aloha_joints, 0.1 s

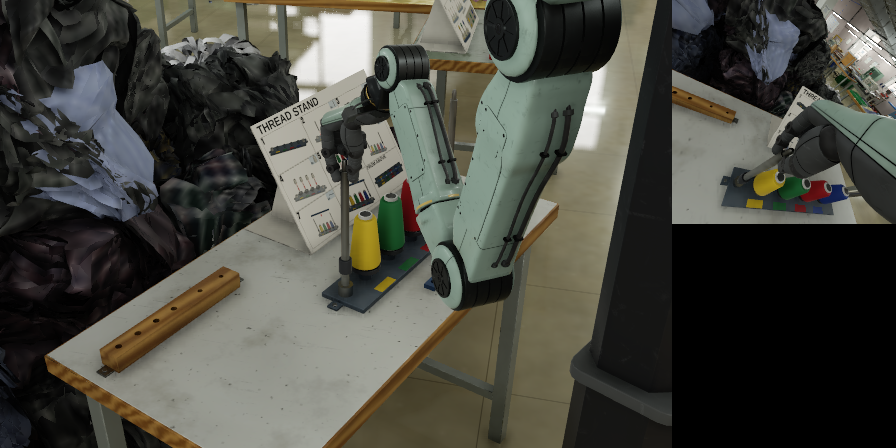R joints 27 11 125 11 -99 -13, 546 -171 1039, 1 0 -100, 99 -15 1, 0, tips 10 44 149, 32 63 150, 8 54 84, -14 50 75. Torso joints 728. Camera -336 761 1695, 60 -62 -51, -72 -69 -1
[0.467, 0.188, 2.179, 0.189, -1.732, -0.220, 0.00, 0.010, 0.044, 0.149, 0.032, 0.063, 0.150, 0.008, 0.054, 0.084, -0.014, 0.050, 0.075, 0.728]

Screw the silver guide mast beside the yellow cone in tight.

[0.467, 0.187, 2.177, 0.189, -1.729, -0.220, 0.00, 0.023, 0.053, 0.146, 0.027, 0.054, 0.146, 0.008, 0.054, 0.083, -0.014, 0.050, 0.074, 0.728]
